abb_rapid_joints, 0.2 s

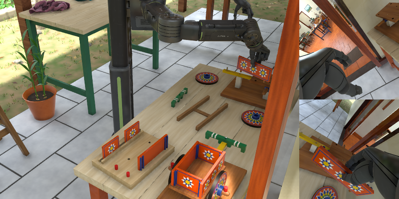R joints 102 79 -104 88 116 -58 -42, 511 -413 234, 0 1 -100, 72 69 1, 5, tips 13 30 105, 20 48 105, 6 48 105, -8 34 52, -18 33 47. L joints 113 41 -116 109 74 -48 52, 542 99 251, 0 0 -100, -90 43 0, 58, tips 12 -4 105, 20 -74 106, 5 -74 105, -8 -34 55, -17 -33 50. Torso joints 790. Base. Camera 148 -1705 872, -5 84 -54, 100 6 0
T_ROB_R: MoveAbsJ [102.2,79.0,-104.4,88.3,116.5,-58.0,-42.2], vmax, fine, tool0;
T_ROB_R: g_MoveTo 5.1;
T_ROB_R: Set_thumb [12.9,30.5,104.8];
T_ROB_R: Set_index [20.0,48.4,105.5];
T_ROB_R: Set_middle [5.7,48.0,105.4];
T_ROB_R: Set_ring [-7.9,34.2,51.7];
T_ROB_R: Set_little [-18.0,33.5,46.9];
T_ROB_L: MoveAbsJ [113.2,41.0,-116.0,109.3,74.3,-47.9,51.9], vmax, fine, tool0;
T_ROB_L: g_MoveTo 57.6;
T_ROB_L: Set_thumb [12.3,-4.1,104.7];
T_ROB_L: Set_index [19.8,-74.4,105.7];
T_ROB_L: Set_middle [5.4,-74.1,105.0];
T_ROB_L: Set_ring [-8.0,-34.3,55.0];
T_ROB_L: Set_little [-17.5,-33.0,49.7];
Set_torso [789.9];
Set_base [0.0,0.0,0.0];

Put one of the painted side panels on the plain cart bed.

T_ROB_R: MoveAbsJ [99.6,73.3,-103.9,82.9,120.3,-57.7,-47.6], vmax, fine, tool0;
T_ROB_R: g_MoveTo 0.0;
T_ROB_R: Set_thumb [13.3,35.4,103.4];
T_ROB_R: Set_index [19.0,45.5,105.1];
T_ROB_R: Set_middle [5.5,45.6,104.3];
T_ROB_R: Set_ring [-8.0,34.2,51.8];
T_ROB_R: Set_little [-17.8,33.5,47.0];
T_ROB_L: MoveAbsJ [113.2,40.9,-116.0,109.2,74.3,-47.8,51.8], vmax, fine, tool0;
T_ROB_L: Set_thumb [12.4,-3.7,104.3];
T_ROB_L: Set_index [19.6,-75.0,105.3];
T_ROB_L: Set_middle [5.3,-73.7,105.0];
T_ROB_L: Set_ring [-8.0,-34.3,54.5];
T_ROB_L: Set_little [-17.3,-33.0,49.9];
